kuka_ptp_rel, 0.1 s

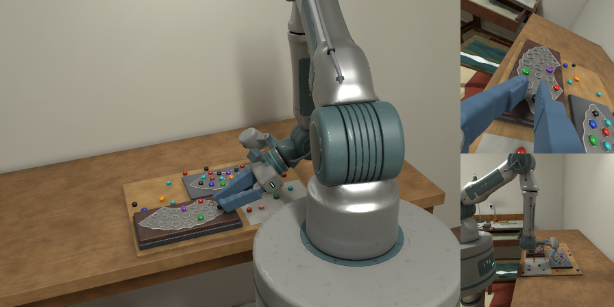R joints -5 55 130 86 60 -12, 351 241 64, -17 86 -49, 96 25 11, 16. Torso joints 291. Base. Camera -724 154 755, 88 5 -47, 1 -100 -8

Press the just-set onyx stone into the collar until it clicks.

PTP_REL {A1 -0.12, A2 0.04, A3 0.03, A4 0.16, A5 0.00, A6 -0.08}
